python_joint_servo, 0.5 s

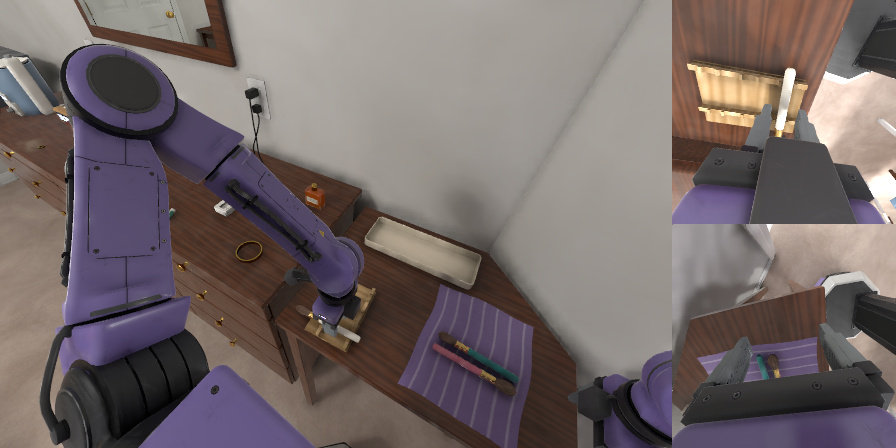R joints 118 63 54 127 -60 -88 -6, 401 -228 86, 0 0 -100, -100 -3 0, 94. L joints 145 36 21 139 -63 -50 -1, 340 204 58, 1 1 -100, -99 -10 -1, 35. Torso joints 708. Base. Camera 117 47 631, 58 41 -71, 57 -82 0
right.servo_j([2.055, 1.095, 0.948, 2.218, -1.051, -1.542, -0.098])
right.gripper.move(0.094)
left.servo_j([2.532, 0.625, 0.360, 2.418, -1.108, -0.864, -0.022])
left.gripper.move(0.035)
torso.move(0.708)
base.move(0.000, 0.000, 0.000)

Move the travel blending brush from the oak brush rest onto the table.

left.servo_j([2.431, 0.595, 0.353, 2.389, -1.224, -0.797, 0.027])
